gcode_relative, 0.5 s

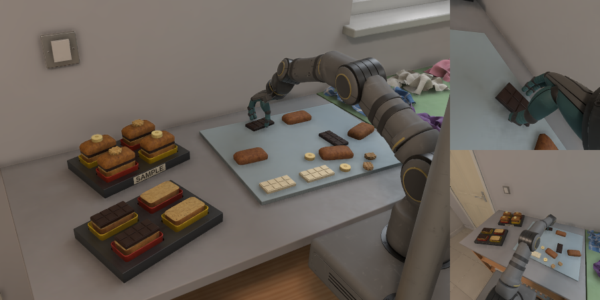R 704 -19 31, 0 0 -100, 99 17 0, 51, tips 13 8 105, 18 71 106, 3 71 106. Base. Camera -397 692 693, 76 -41 -51, -47 -88 1

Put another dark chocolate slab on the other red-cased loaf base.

G91 G1 X0.1 Y0.4 Z-2.5 A0.0 B0.0 C0.0 S35.0
M100 (thumb) 0.1 3.2 0.0
M100 (index) 0.0 -6.4 0.0
M100 (middle) 0.1 -5.2 0.0
